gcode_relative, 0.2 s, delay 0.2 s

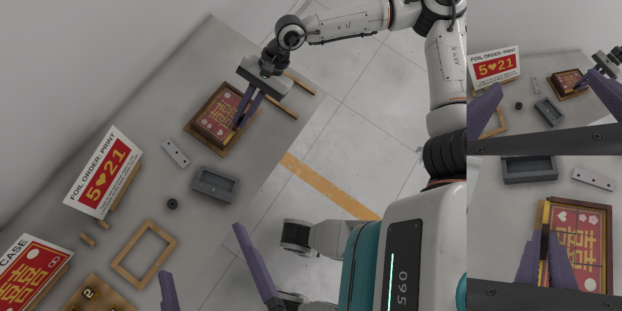R 438 -334 63, 22 53 -82, 92 -39 0, 11. L 447 24 345, 48 -75 -47, -65 -65 38, 128. Camera 445 26 859, -1 -31 -95, -97 -23 9

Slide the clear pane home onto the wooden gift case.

T1 G91 G1 X1.0 Y-0.1 Z-0.1 A0.1 B0.1 C0.1 S40.3
